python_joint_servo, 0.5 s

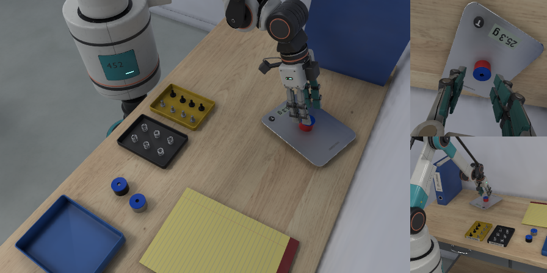R joints -41 45 139 0 67 0, 594 496 89, 29 26 -92, -65 76 0, 55. Torso joints 215. Camera 1091 130 736, -59 10 -80, 23 97 -4
arm.servo_j([-0.720, 0.793, 2.427, 0.002, 1.167, 0.007])
arm.gripper.move(0.055)
torso.move(0.215)

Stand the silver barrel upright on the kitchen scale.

arm.servo_j([-0.598, 0.644, 2.462, -0.022, 1.162, 0.052])
arm.gripper.move(0.062)
